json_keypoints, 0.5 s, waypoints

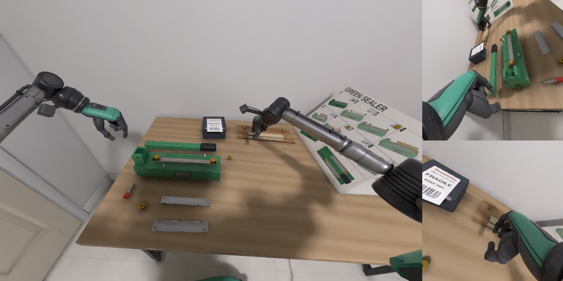R 622 -309 78, 1 6 -100, 94 -33 -1, 12, tips 16 26 106, 18 62 105, 6 43 73, -10 40 65, -21 39 59. L 616 253 143, 0 0 -100, -20 98 0, 14, tips 15 -26 124, 15 -67 126, 6 -44 75, -10 -40 66, -21 -39 60. Base. Head -10 33. Camera 149 -15 490, 74 -15 -66, -17 -98 2
{"right": {"points": [620.4, -316.9, 197.3, 606.7, -303.8, 77.7, 636.8, -314.5, 77.4], "thumb": [16.1, 25.7, 105.7], "index": [18.3, 62.0, 104.6], "middle": [6.3, 43.3, 72.6], "ring": [-9.8, 40.1, 65.0], "little": [-21.4, 39.1, 58.5]}, "left": {"points": [616.3, 252.7, 262.5, 612.4, 270.0, 142.6, 619.3, 236.2, 142.5], "thumb": [14.9, -26.2, 124.3], "index": [15.2, -67.4, 125.7], "middle": [6.3, -43.9, 74.5], "ring": [-9.9, -40.2, 66.2], "little": [-21.3, -39.3, 59.7]}, "base": [0.0, 0.0, 0.000], "head": [-0.174, 0.577]}

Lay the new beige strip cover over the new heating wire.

{"right": {"points": [682.8, -433.6, 162.6, 668.1, -416.2, 43.3, 704.3, -427.1, 43.2], "thumb": [17.1, 23.7, 106.7], "index": [16.6, 69.6, 107.2], "middle": [6.4, 43.4, 74.7], "ring": [-9.9, 40.2, 66.9], "little": [-21.2, 39.1, 60.4]}, "left": {"points": [616.4, 252.9, 262.7, 612.5, 270.2, 142.7, 619.4, 236.3, 142.6], "thumb": [15.0, -26.0, 124.3], "index": [15.1, -67.7, 125.7], "middle": [6.2, -43.9, 74.4], "ring": [-9.9, -40.2, 66.8], "little": [-20.6, -39.3, 59.8]}}
